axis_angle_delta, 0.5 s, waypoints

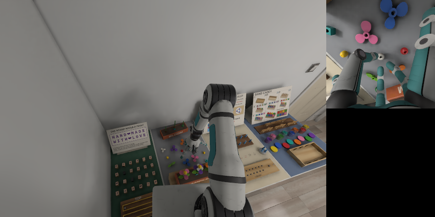R 507 -62 41, -1 0 -100, 91 41 -1, 29, tips 0 -23 146, 112 -37 129, 13 18 146, -13 18 146, -113 -37 129. Base. Camera 24 182 1009, 69 -4 -73, -5 -100 0

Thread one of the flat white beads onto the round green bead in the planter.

position: 0.0 0.0 -2.7; rotation: -0.46 -0.89 -0.04 0.3; gripper: 2.9; thumb: 0.0 0.0 0.0; index: 0.0 0.0 0.0; middle: 0.0 0.0 0.0; ring: 0.0 0.0 0.0; little: -0.1 0.0 -0.1
base: 0.0 0.0 0.0
